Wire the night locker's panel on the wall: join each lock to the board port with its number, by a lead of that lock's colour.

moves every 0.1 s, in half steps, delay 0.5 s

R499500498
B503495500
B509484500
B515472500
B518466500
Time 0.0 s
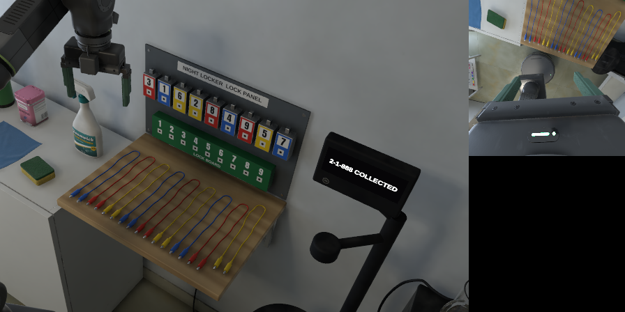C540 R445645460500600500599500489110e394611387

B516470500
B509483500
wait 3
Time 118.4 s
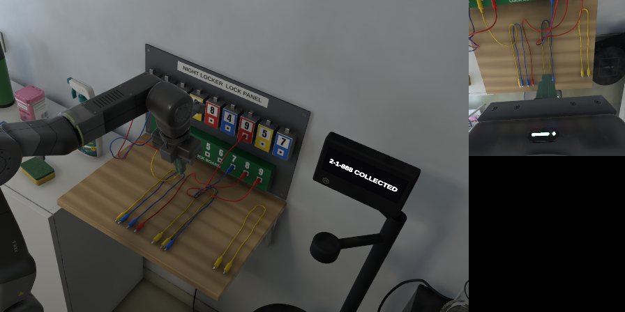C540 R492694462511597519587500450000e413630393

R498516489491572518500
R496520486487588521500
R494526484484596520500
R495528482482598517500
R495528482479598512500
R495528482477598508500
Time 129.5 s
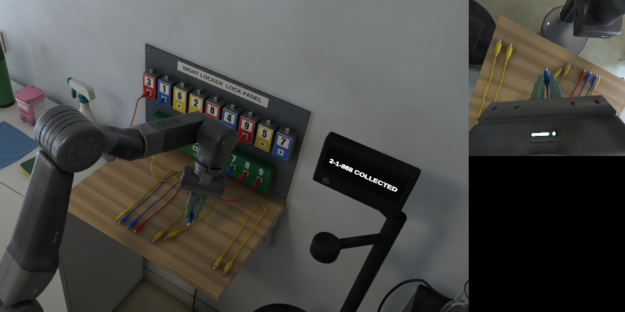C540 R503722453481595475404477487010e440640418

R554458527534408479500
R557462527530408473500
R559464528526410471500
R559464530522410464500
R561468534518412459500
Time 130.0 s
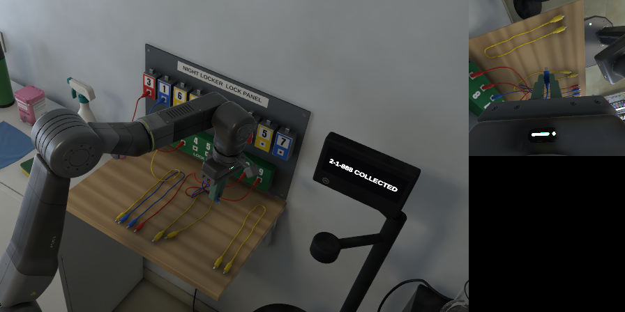C540 R517710459492600500441495420010e441639414

R559470538515414454500
R562474543512416449500
R564480549508420447500
R561488555504430449500
R548498550504456466500
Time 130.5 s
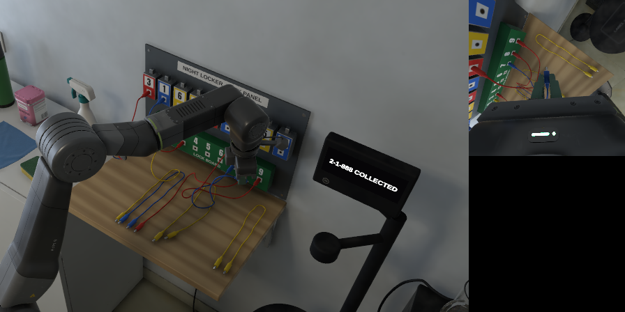C540 R533700467509596525522522405010e443640412

R528504539502480484500
R516504523
R505500511
hold
R497498499
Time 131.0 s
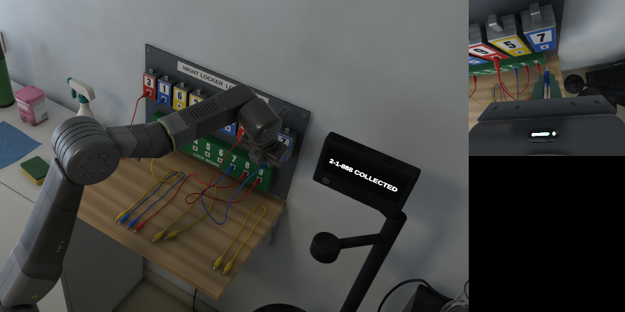C540 R550695480525586544584503446010e449643414

hold
hold
hold
hold
hold
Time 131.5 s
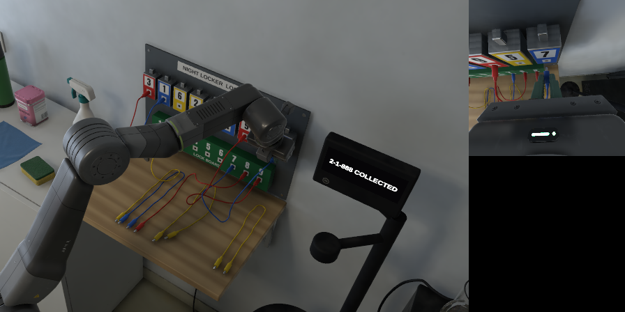C540 R553696484526585546586500450010e453646418

R501498502
R504498507
R506500508
R506498508
R505498511
R506498513
R506498513
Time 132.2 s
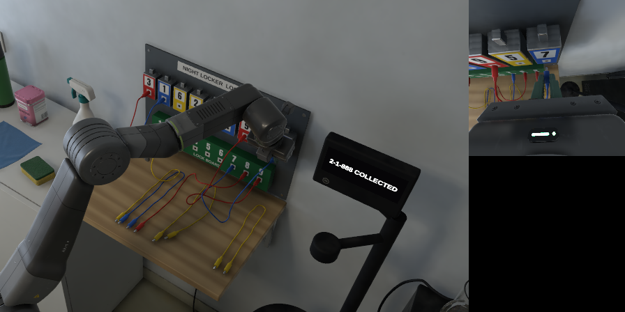C540 R553696485526585546586500450010e454646419

R507498514
R508498516
R508498516
hold
hold
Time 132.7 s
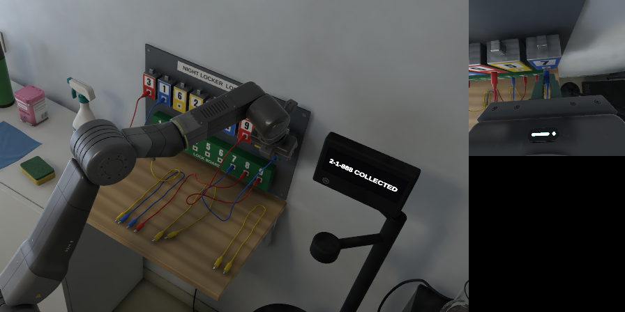C540 R555696488526585545586500450010e456649421

hold
R499498503
R496498498502500496511
hold
R496498498502500499500
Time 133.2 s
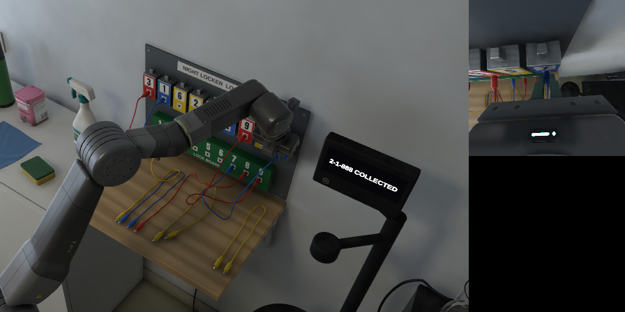C540 R556696489525586545586501450010e458650422

hold
R494494494
R482478483498500501500
R460460469497500502500
R422454451492500506500
R387464443488500511500
